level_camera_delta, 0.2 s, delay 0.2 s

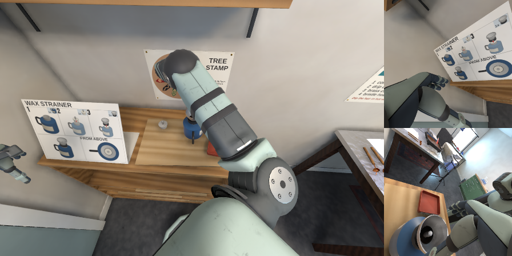R 17 456 473, 0 100 -1, 63 -1 -78, 81, tips 13 -15 101, 18 93 102, 3 94 103, -11 95 99. L -457 364 148, 0 100 0, 69 0 -72, 81, tips 13 10 103, 18 -89 104, 3 -89 105, -11 -90 102. Base. Head -44 52. Camera 661, 0 79 61, 100 0 0

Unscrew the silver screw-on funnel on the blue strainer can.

R497535499500506500500t500504502i500498502m500499501r500493503 L500500501 B500500500
